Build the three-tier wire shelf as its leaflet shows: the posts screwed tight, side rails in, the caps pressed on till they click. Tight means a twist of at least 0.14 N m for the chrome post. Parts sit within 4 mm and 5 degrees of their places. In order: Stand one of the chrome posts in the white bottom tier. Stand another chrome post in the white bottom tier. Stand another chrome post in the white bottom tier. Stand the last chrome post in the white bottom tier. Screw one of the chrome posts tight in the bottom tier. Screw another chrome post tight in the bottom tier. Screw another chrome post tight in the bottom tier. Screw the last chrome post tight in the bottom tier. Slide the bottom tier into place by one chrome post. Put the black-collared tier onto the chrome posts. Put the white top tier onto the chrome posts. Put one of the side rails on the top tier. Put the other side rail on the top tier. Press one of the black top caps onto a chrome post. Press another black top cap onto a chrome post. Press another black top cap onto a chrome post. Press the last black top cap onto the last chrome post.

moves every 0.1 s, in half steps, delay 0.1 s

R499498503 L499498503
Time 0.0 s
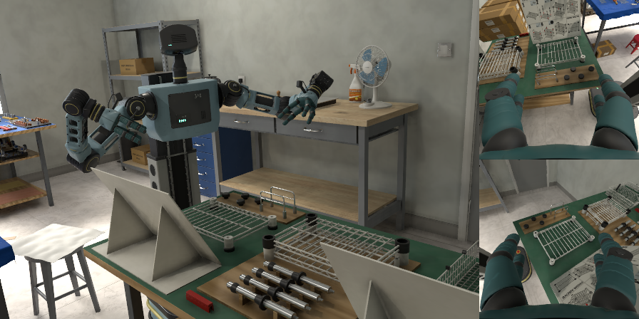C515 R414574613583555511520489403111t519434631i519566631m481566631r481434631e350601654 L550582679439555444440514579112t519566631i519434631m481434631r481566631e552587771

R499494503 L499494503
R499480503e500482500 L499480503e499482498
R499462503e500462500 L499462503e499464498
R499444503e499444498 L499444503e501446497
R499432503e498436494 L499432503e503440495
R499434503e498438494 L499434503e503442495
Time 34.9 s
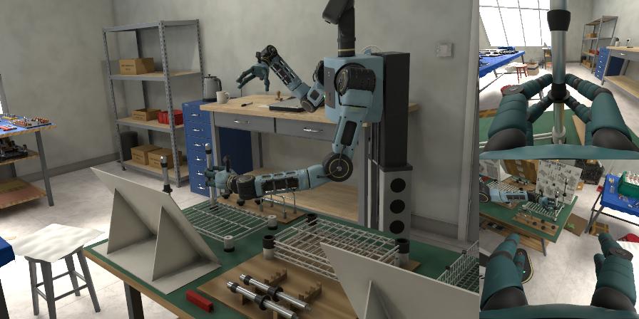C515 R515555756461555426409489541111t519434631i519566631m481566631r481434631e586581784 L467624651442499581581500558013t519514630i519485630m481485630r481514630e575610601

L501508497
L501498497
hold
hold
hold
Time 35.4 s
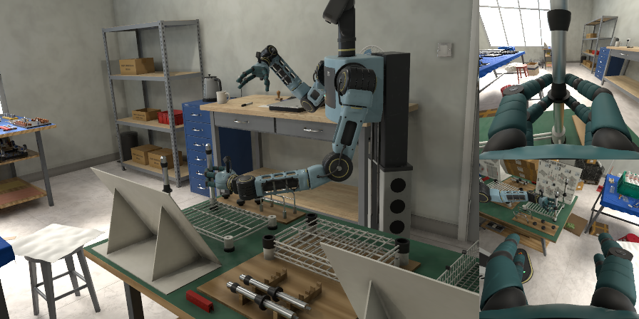C515 R515555756461555426409489541111t519434631i519566631m481566631r481434631e586581784 L467624651442499581581500558013t519514630i519485630m481485630r481514630e574610601

hold
hold
L501500497500506500500t499491497i500515494m500515494r500486495
L501500497500510500500t500497499i500504499m500504499r500496499
Lt500501500i500499500m500499500r500501500
L501500497t500503500i500496500m500496500r500503500
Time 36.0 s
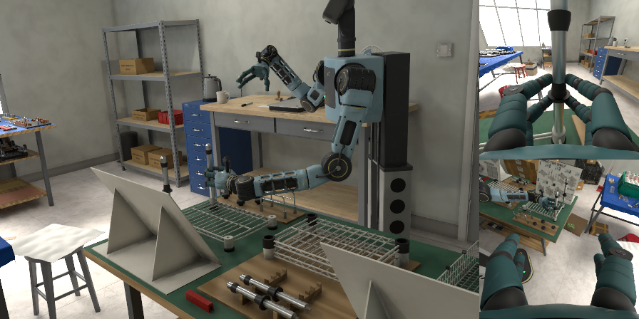C515 R515555756461555426409489541111t519434631i519566631m481566631r481434631e586581784 L467624650444499583583501556015t519515630i519484631m481484631r481515630e574610601

Lt500504500i500496500m500496500r500504500
L503498497
L508498487m500497500
L518496471t500502500i500498500r500502500
L536494442497500499500t500502500m500498500r500502500
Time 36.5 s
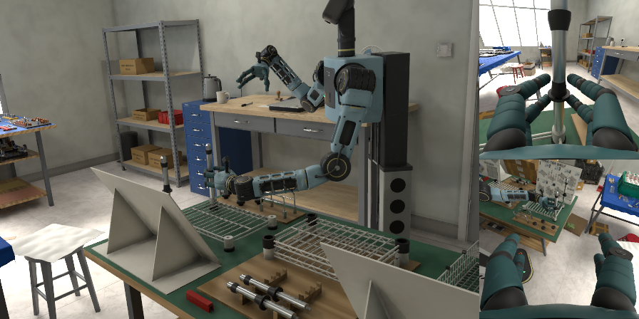C515 R515555756461555426409489541111t519434631i519566631m481566631r481434631e586581784 L468624650445499584584500555023t519519630i519480631m481480631r481519630e573609600

L550490413493498498500
L556480379481490493500t500502500r500502500
L556468354468484491500i500499500
L553458338454478487500
L551452331448476487500
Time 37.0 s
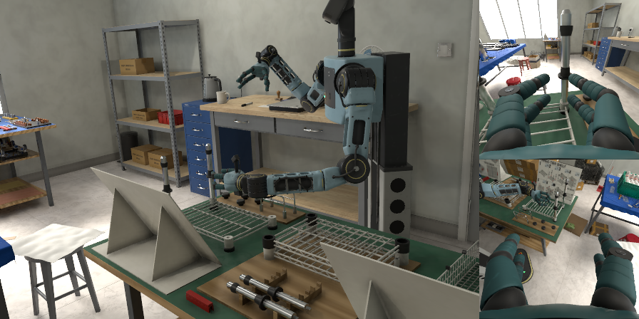C515 R515555756461555426409489540111t519434631i519566631m481566631r481434631e586581784 L477622629441511580580504559027t519522630i519478631m481479631r481521630e584609588

L550450327443474487500
L548450327443472485500
L550456327443472485500
L550464327443472485500
L552476326441472485500
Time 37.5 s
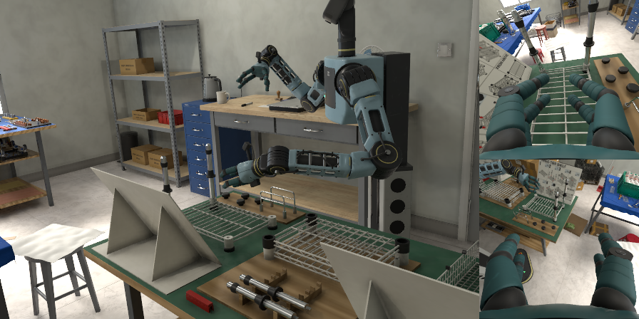C515 R515555756461555426409489540111t519434631i519566631m481566631r481434631e586581784 L487614595431545557570521569028t519522630i519478631m481478631r481522630e600596564

L554488326441472485500
L558502326440472483500
L559514324443472485500
L562526325445472484500
L562538327445472484500
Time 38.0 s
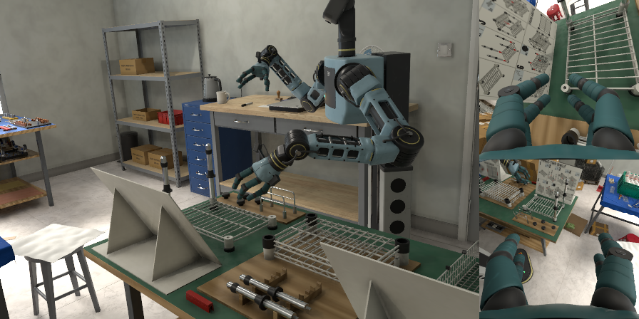C515 R515555756461555426409489541111t519434631i519566631m481566631r481434631e586581784 L497613560429567522560541568028t519522630i519478631m481478631r481522630e611585556

L566548330446472483500
L566556332447472485500e531488505
L567560334447472485500e525490505
L567562336447474485500
L567564336447474485500
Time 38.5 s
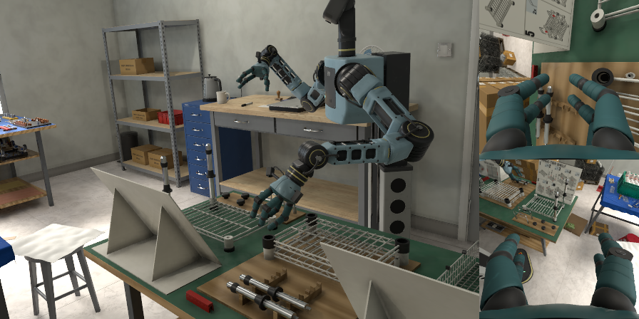C515 R515555755461555426409489541111t519434631i519566631m481566631r481434631e586581784 L509623527436575484553559561028t519522630i519478631m481478631r481522630e618581556

L566566338449474485500
L549570350456478487500
L528570371465482490500
L506562408477488495500
L494546441
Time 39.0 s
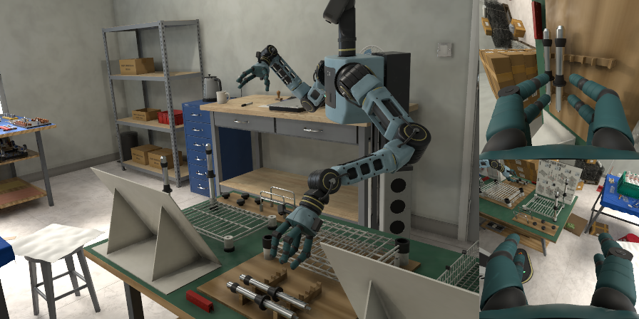C515 R515555755461555426409489541111t519434631i519566631m481566631r481434631e586581784 L519635499446572456551570550028t519522630i519478631m481478631r481522630e616583557

L492528469493496498500
hold
hold
hold
hold
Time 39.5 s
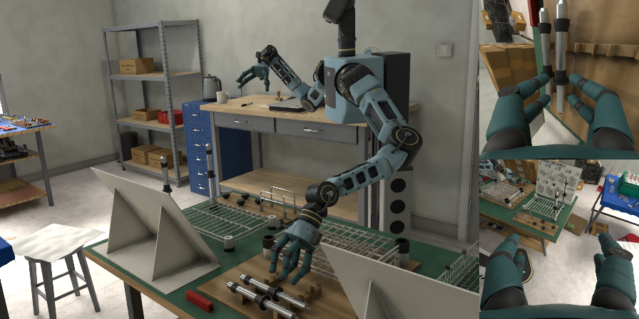C515 R515555755461555426409489541111t519434631i519566631m481566631r481434631e586581784 L517641491448570450551572548028t519522630i519478631m481478631r481522630e610585556

hold
hold
L501500502
L501500504
L502500506
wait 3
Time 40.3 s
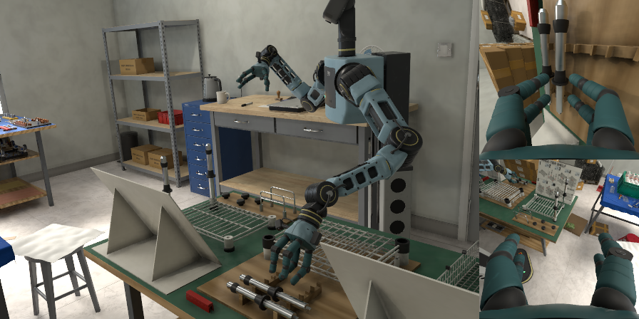C515 R515555755461555426409489541111t519434631i519566631m481566631r481434631e586581784 L517642492448570450551572548028t519522630i519478631m481478631r481522630e610585556

hold
L497506497
L491514490
L481528481
L475536474
L476534476
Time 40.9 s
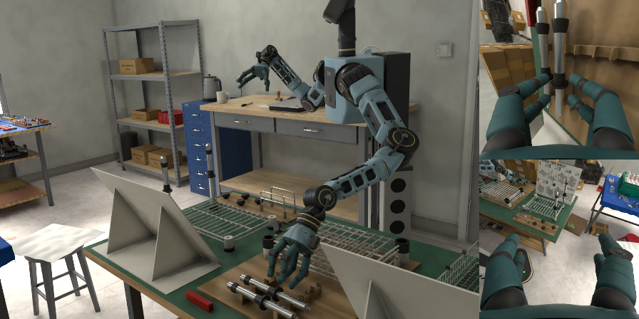C515 R515555755461555426409489541111t519434631i519566631m481566631r481434631e586581784 L516644490448570450551572548028t519522630i519478631m481478631r481522630e608586556

L481526481
L490514488
hold
hold
hold
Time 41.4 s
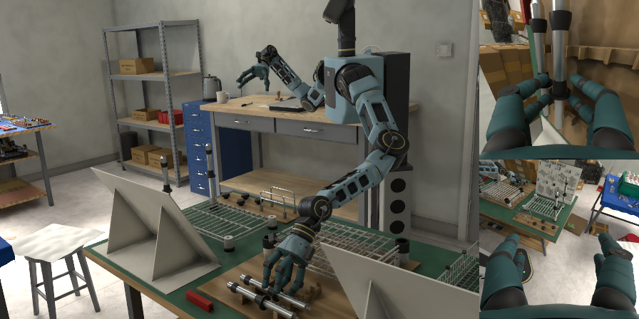C515 R515555755461555426409489541111t519434631i519566631m481566631r481434631e586581784 L512649487448570450551572548028t519522630i519478631m481478631r481522630e601586555

hold
L499502498t500497500i500504500m500505500r500496500
L497504497
Lt500497500i500504500
Lt500497500i500504500m500505500r500497500
Lt500497500i500504500r500497500
Lt500497500
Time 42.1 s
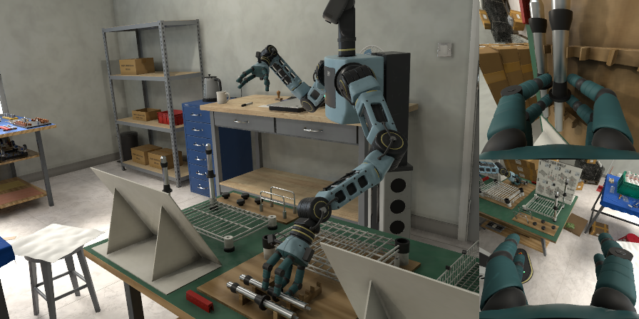C515 R515555755461555426409489541111t519434631i519566631m481566631r481434631e586581784 L512650486448570450551572548020t519519630i519482631m481483631r481518630e600587555

Lt500499500m500499500r500501500
L503496501t500493497i500513495m500514494r500487495
L503486501t500484493i500525487m500527486r500475488
L503470501t500480490i500531482m500533481r500468483e513484489
L501438504503500501500i500529484m500530483r500470484
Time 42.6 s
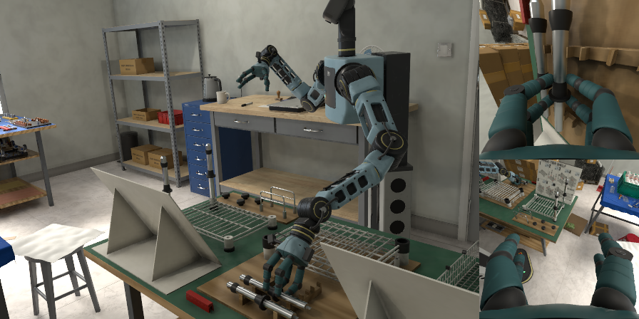C515 R515555755461555426409489541111t519434631i519566631m481566631r481434631e586581784 L512649486448570450551572548014t519516630i519486630m481486630r481516630e600586555

L500412513508502504500t499482492i500528484
L499396544523508514500r500471484
L499392582543512524500
L497398616561518533500
L494404640573522540500
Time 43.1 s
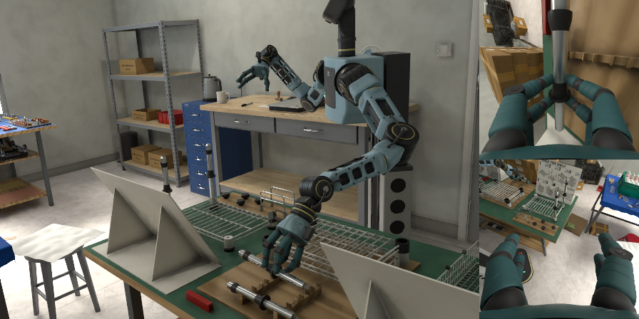C515 R515555755461555426409489540111t519434631i519566631m481566631r481434631e586581784 L512636490445571455549570552013t519515629i519487630m481487630r481515630e608580552

L491412650578526542500
L486418654582528545500
L477426652582528545500
L464436650584526547500
L446452647584526547500
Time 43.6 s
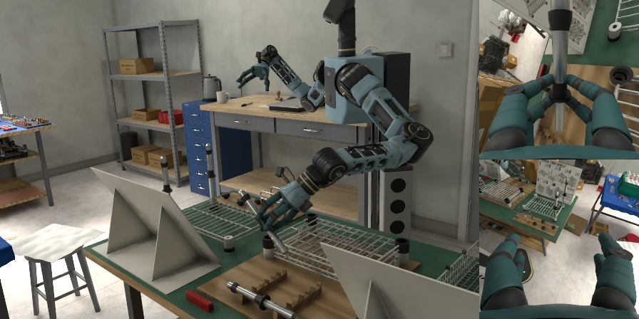C515 R515555755461555426409489541111t519434631i519566631m481566631r481434631e586581784 L509618521422562504542548577013t518515629i519487630m481487630r481515630e618584558

L428466644586526546500
L410486640584528547500
L398502633582526545500
L407526611568522537500
L426546584551516528500
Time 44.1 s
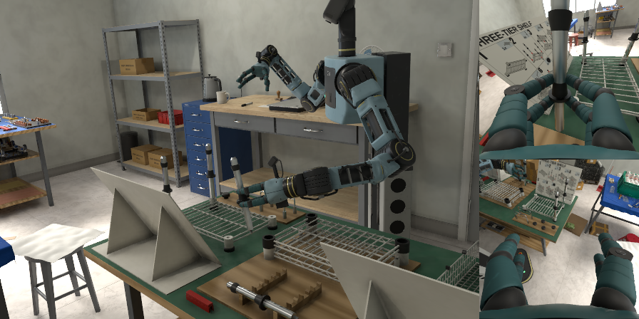C515 R515555755461555426409489541111t519434631i519566631m481566631r481434631e586581784 L497611547413528540546517587013t518515629i519487630m481487630r481515630e606598567

L456550554531510518500
L479542528
L494526513
hold
hold
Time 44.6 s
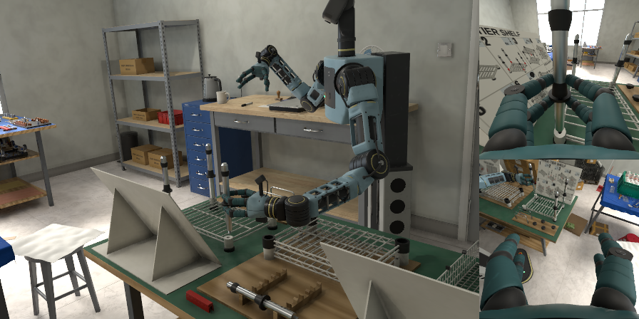C515 R515555755461555426409489541111t519434631i519566631m481566631r481434631e586581784 L485619560415500552552500585013t518515629i519487630m481487630r481515630e593604575

L502500499
hold
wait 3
L501498497
hold
hold
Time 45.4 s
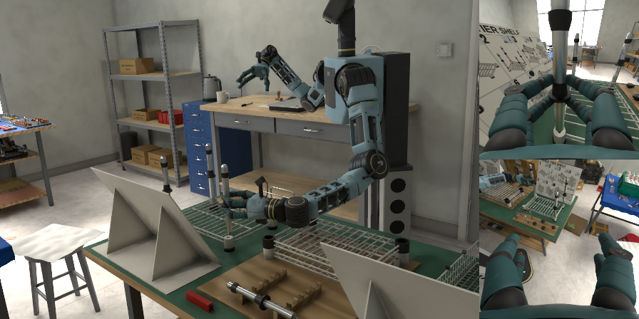C515 R515555755461555426409489541111t519434631i519566631m481566631r481434631e586581784 L485620561415501552552500585013t518515629i519487630m481487630r481515630e593604575

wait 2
L501500502
L499502504
L496504508498500501500
L494506508497500499500
L495508506
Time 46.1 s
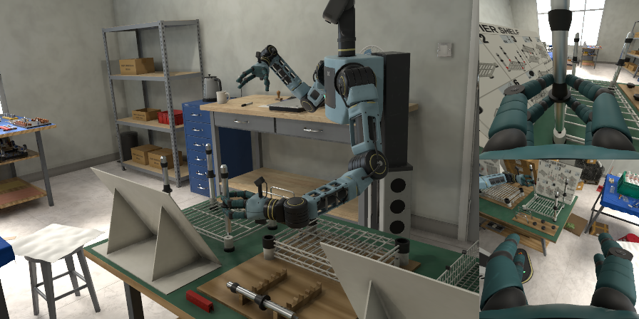C515 R515555755461555426409489541111t519434631i519566631m481566631r481434631e586581784 L484620561415501552552500585013t518515629i519487630m481487630r481515630e592604576

L499510503
L500510500
L502512499
L502512499t500483493i499527485r499471484
L502512499
